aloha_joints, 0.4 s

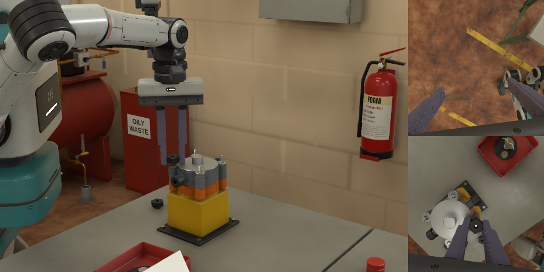R joints 140 28 -124 99 -48 80 141, 426 -136 162, 0 0 -100, -100 -6 0, 26. L joints 3 136 10 86 136 -102 5, 350 445 296, 0 0 -100, 0 -100 0, 128. Torso joints 229. Camera 484 -1299 572, 1 95 -30, 100 -1 -2
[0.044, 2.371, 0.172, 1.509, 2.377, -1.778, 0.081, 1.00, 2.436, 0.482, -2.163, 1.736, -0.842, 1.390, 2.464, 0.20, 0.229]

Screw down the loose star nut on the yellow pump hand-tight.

[0.044, 2.371, 0.172, 1.509, 2.377, -1.778, 0.081, 1.00, 2.436, 0.483, -2.163, 1.735, -0.842, 1.391, 2.467, 0.32, 0.229]
